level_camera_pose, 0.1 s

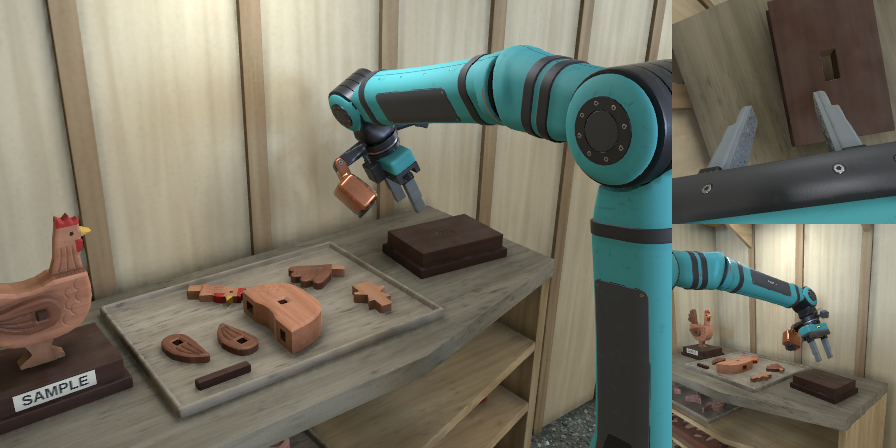R 129 467 1238, 41 88 22, 48 0 -88, 56. Camera 565, 0 38 92, 100 1 0
R532617559541588522548500412056

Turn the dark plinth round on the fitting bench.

R538618557542588522547500412056
